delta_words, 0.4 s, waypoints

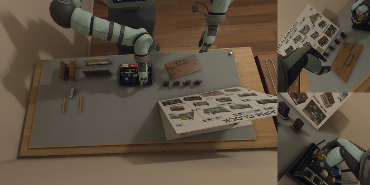R -7 639 250, -5 100 -1, 0 -1 -100, 24, tips 12 22 104, 18 58 106, 3 58 105. L 262 547 360, -1 100 0, 4 0 100, 9, tips 13 -24 104, 13 -54 105, 5 -36 62. Base. Camera 682, -5 96 26, 100 5 0

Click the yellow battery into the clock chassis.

R up 15 near 1 tipnear 2 tipright 2 open 7t500496500i500503500m500503500 L right 0 tipaway 0 open 1t500500500i500500500m500500500 B500500500
